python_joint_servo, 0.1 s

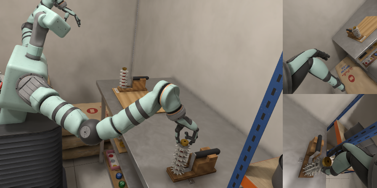R joints 62 67 16 66 74 -117 49, 598 -606 164, 0 0 -100, 86 -51 0, 19, tips 11 17 104, 16 61 105, 5 37 59. L joints -61 95 134 100 158 -134 67, 330 453 374, 0 0 -100, -100 0 0, 81, tips 13 10 103, 18 -89 104, 3 -89 105. Torso joints 117. Base. Camera 175 -1086 619, 39 82 -43, 92 -38 11
right.servo_j([1.081, 1.163, 0.275, 1.158, 1.289, -2.043, 0.861])
right.gripper.move(0.019)
right.move_thumb(0.011, 0.017, 0.104)
right.move_index(0.016, 0.061, 0.105)
right.move_middle(0.005, 0.037, 0.059)
left.servo_j([-1.062, 1.658, 2.331, 1.744, 2.762, -2.331, 1.175])
left.gripper.move(0.081)
left.move_thumb(0.013, 0.010, 0.103)
left.move_index(0.018, -0.089, 0.104)
left.move_middle(0.003, -0.089, 0.105)
torso.move(0.117)
base.move(0.000, 0.000, 0.000)

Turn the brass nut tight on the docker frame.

right.gripper.move(0.009)
right.move_thumb(-0.004, 0.025, 0.104)
right.move_index(0.029, 0.054, 0.105)
right.move_middle(0.005, 0.037, 0.058)
